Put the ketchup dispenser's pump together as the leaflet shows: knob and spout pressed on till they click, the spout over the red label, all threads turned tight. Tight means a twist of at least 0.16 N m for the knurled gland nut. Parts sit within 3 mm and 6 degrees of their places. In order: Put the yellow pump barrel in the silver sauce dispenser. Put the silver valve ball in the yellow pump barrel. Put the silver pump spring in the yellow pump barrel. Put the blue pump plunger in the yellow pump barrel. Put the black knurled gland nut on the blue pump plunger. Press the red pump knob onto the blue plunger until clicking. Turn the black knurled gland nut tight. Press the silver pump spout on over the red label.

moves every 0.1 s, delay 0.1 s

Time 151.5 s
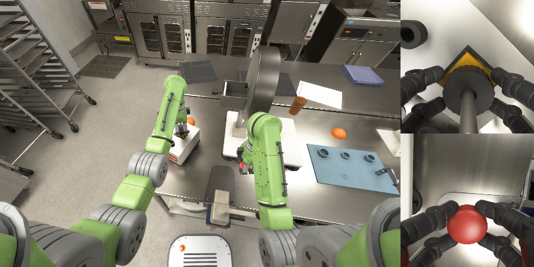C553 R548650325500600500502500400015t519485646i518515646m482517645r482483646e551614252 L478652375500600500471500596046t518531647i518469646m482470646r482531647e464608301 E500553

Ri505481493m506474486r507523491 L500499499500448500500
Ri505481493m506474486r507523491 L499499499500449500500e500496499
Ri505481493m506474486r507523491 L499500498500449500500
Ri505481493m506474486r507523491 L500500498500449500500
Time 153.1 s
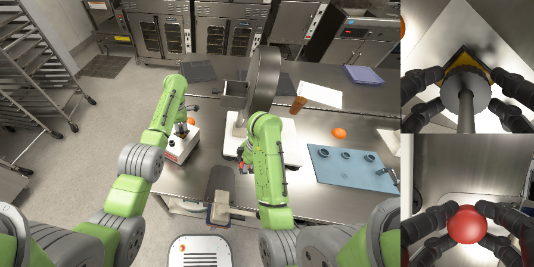C553 R548649325500600500502500400015t519485646i518515646m482517645r482483646e551613253 L478651375500600500529500404046t518531647i518469646m482470646r482531647e463594300 E500553

Ri505481493m506474486r507523491 L500499499500448500500e500500501
Ri505481493m506474486r507523491 L500499499500460500500
Ri505481493m506474486r507523491 L499499499500481500500
Ri505481493m506474486r507523491
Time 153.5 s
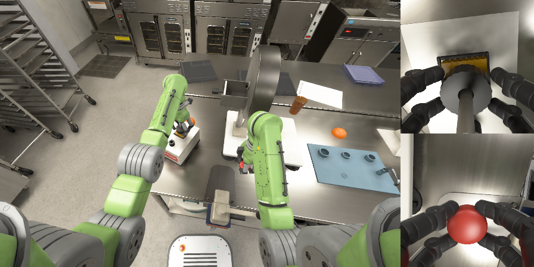C553 R548649325500600500502500400015t519485646i518515646m482517645r482483646e551613253 L478651375500600500581500441046t518531647i518469646m482470646r482531647e463594299 E500553

Ri505481493m506474486r507523491
Ri505481493m506474486r507523491
Ri505481493m506474486r507523491 Lt500495500i500505500m500504501r500494500
Ri505481493m506474486r507523491
Ri505481493m506474486r507523491 Lt500495500m500504500
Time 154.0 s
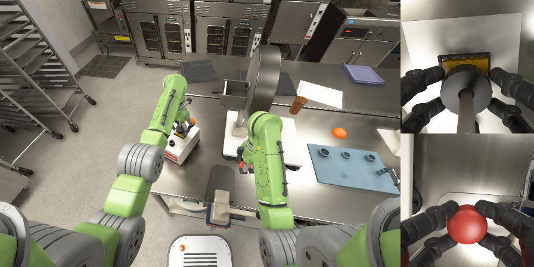C553 R548649325500600500502500400015t519485646i518515646m482517645r482483646e551613253 L478651375500600500581500442042t518528647i518471646m482471647r482528647e463594299 E500553

Ri505481493m506474486r507523491 Lt500499500i500499500m500505500r500494500
Ri505481493m506474486r507523491 Li500499500m500501500r500494500
Ri505481493m506474486r507523491 Lt500498499i500502499m500502499r500498499
Ri505481493m506474486r507523491 Lt500493498i500510498m500508498r500493498
Ri505481493m506474486r507523491 Lt500490497i500515496m500514496r500489496
Ri505481493m506474486r507523491 L500500499500504500500i500514497
Ri505481493m506474486r507523491 L500501499500512500500r500489496
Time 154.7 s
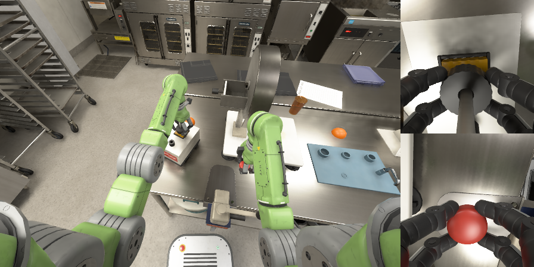C553 R548649325500600500502500400015t519485646i518515646m482517645r482483646e551613252 L478652375500600500581500442037t518526646i518473646m482474647r482523647e463594299 E500553

Ri505481493m506474486r507523491 L500501498500525500500r500488496
Ri505481493m506474486r507523491 L500501498500539500500t500491498i500513497m500513497
Ri505481493m506474486r507523491 L500501498500548500500t500490497i500515496m500515496r500486496
Ri505481493m506474486r507523491 L500501498500551499500t500489497i500517495m500517495r500485495
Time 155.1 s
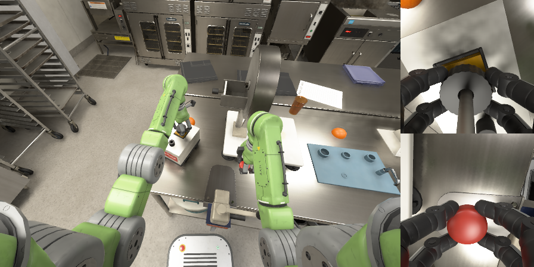C553 R548649325500600500502500400015t519485646i518515646m482517645r482483646e551613253 L478652375500600500555500416036t519525646i518473646m482475646r482523646e464596299 E500553

Ri505481493m506474486r507523491 L500501498500552499500
Ri505481493m506474486r507523491 L501501499500552500500i500518495
Ri505481493m506474486r507523491 L501501498500552500500
Ri505481493m506474486r507523491 L501500498500552500500
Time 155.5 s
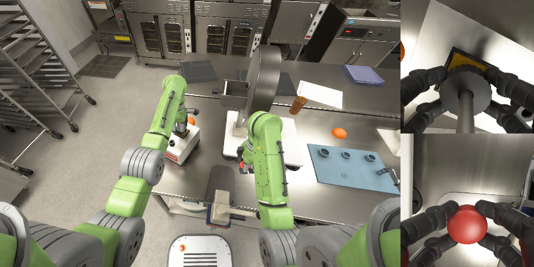C553 R548649325500600500502500400015t519485646i518515646m482517645r482483646e551613253 L478652375500600500480500402035t519524646i518473646m482475646r482522646e464599299 E500553

Ri505481493m506474486r508523491 L501500498499551500500
Ri505481493m506474486r508523491 L501500498499551500500
Ri505481493m506474486r508523491 L501501498500552500500
Ri505481493m506474486r508523491 L501500497500552500500
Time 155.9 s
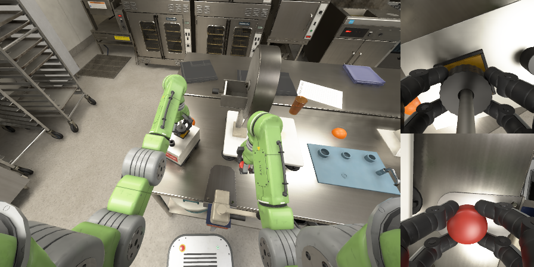C553 R548649325500600500502500400015t519485646i518515646m482517645r482483646e551613252 L478652375500600500417500444035t519524646i518473646m482475646r482522646e464602300 E500553

Ri505481493m506474486r508523491 L501500497500552500500
Ri505481493m506474486r508523491 L501500497500552500500
Ri505481493m506474486r508523491 L501500497500552500500
Ri505481493m506474486r508523491 L501500496500552500500
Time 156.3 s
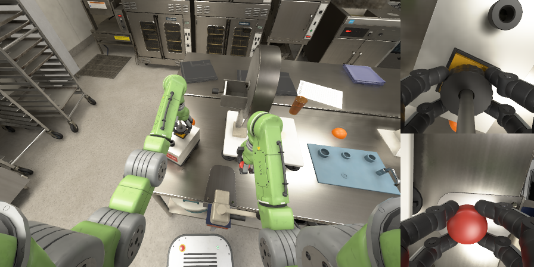C553 R548649325500600500502500400015t519485646i518515646m482517645r482483646e551613252 L478652375500600500402500520035t519525646i518474646m482475646r482523646e464605300 E500553

Ri505481493m506474486r508523491 L500500496500552500500
Ri505481493m506474486r508523491 L500500497500551500500i500515496m500515495r500483495
Ri505481493m506474486r508523491 L500500497499551500500
Ri505481493m506474486r508523491 L499500497500552500500
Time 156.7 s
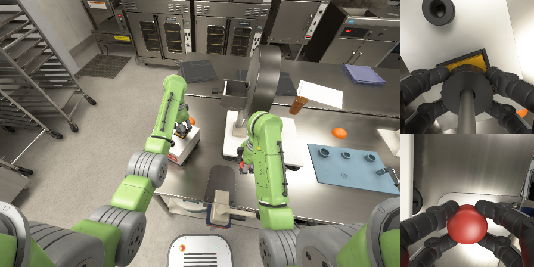C553 R548649325500600500502500400015t519485646i518515646m482517645r482483646e551613252 L478652375500600500444500583035t519525646i518475646m482476646r482524646e464608301 E500553

Ri505481493m506474486r508523491 L499500497500552500500
Ri505481493m506474486r508523491 L499500497500552500500
Ri505481493m506474486r508523491 L499500498500552500500
Ri505481493m506474486r508523491 L499499498500551500500
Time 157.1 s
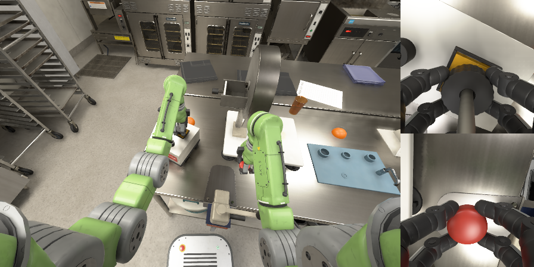C553 R548649325500600500502500400015t519485646i518515646m482517645r482483646e551613252 L478652375500600500520500598035t519525646i518474646m482476646r482524646e464611301 E500553

Ri505481493m506474486r508523491 L499499497500540500500
Ri505481493m506474486r508523491 L499499497500520500500i501515496m501513496r501483495
Ri505481493m506474486r508523491
Ri505481493m506474486r508523491 L499499498i501515495m501511496r501483494
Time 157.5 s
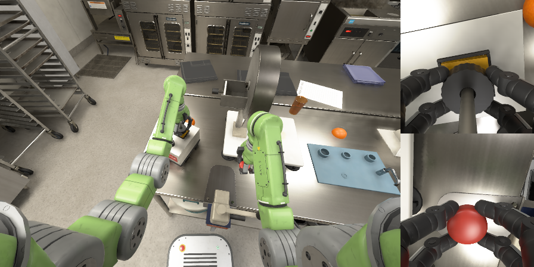C553 R548649325500600500502500400015t519485646i518515646m482517645r482483646e551613252 L478652375500600500568500573035t521525646i518474646m482478646r482523646e464613302 E500553

Ri505481493m506474486r508523491
Ri505481493m506474486r508523491 Li501516495m501511496r501483494
Ri505481493m506474486r508523491 Li501515496m501511497r501484495
Ri505481493m506474486r508523491 Lt499495498i501507498m501505498r501492498
Ri505481493m506474486r508523491 Lt500501500i500500501m500499500r500500501
Ri505481493m506474486r508523491 Li500499500r500501500
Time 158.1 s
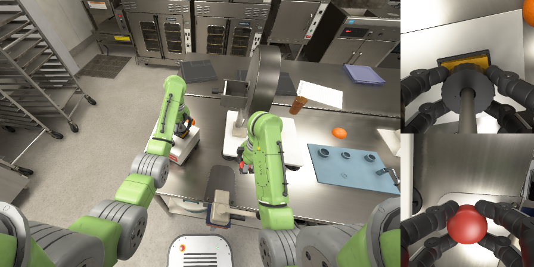C553 R548649325500600500502500400015t519485646i518515646m482517645r482483646e551613252 L478652375500600500568500574036t521526646i518474646m482478646r482524646e464613302 E500553

Ri505481493m506474486r508523491 Lt500501500i500499500m500498500r500502500
Ri505481493m506474486r508523491 Lt500501500i500498499m500498500r500502499
Ri505481493m506474486r508523491 Lt500503500i500497500m500497500r500503500
Ri505481493m506474486r508523491 Lt500503500i500497500m500496500r500503500
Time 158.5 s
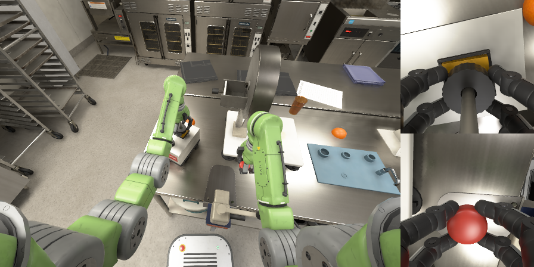C553 R548649325500600500502500400015t519485646i518515646m482517645r482483646e551613252 L478652375500600500569500573041t521529647i518471646m482475646r482527646e464613302 E500553

Ri505481493m506474486r508523491 Lt500503500i500499500m500497500r500503500
Ri505481493m506474486r508523491 Lt499501500i500499500m500497500r500503500
Ri505481493m506474486r508523491 Lt498500500m500497500
Ri505481493m506474486r508523491
Ri505481493m506474486r508523491
Ri505481493m506474486r508523491 Lt499500500
Ri505481493m506474486r508523491
Ri505481493m506474486r508523491 L500496499
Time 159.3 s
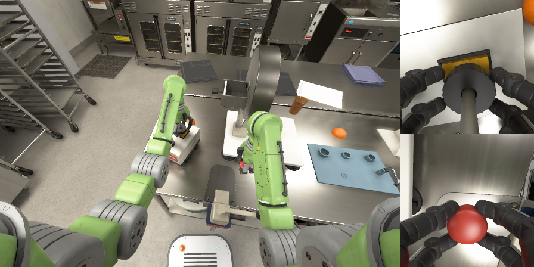C553 R548649325500600500502500400015t519485646i518515646m482517645r482483646e551613252 L478652375500600500569500573046t519531647i518470646m482470646r482531647e464613302 E500553

Ri505481493m506474486r508523491 L500492499m500499501
Ri505481493m506474486r508523491 L499484499
Ri505481493m506474486r508523491 L499476499
Ri505481493m506474486r508523491 L500468498
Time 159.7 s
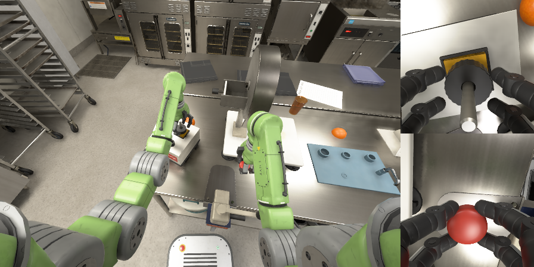C553 R548649325500600500502500400015t519485646i518515646m482517645r482483646e551613252 L478647375500600500569500573046t518531647i518470646m482469647r482531647e464610303 E500553

Ri505481493m506474486r508523491 L500463498
R496499499i505481493m506474486r508523491 L497464493
R490499499i505481493m506474486r508523491 L493470485
R479499500i505481493m506474486r508523491 L489480475
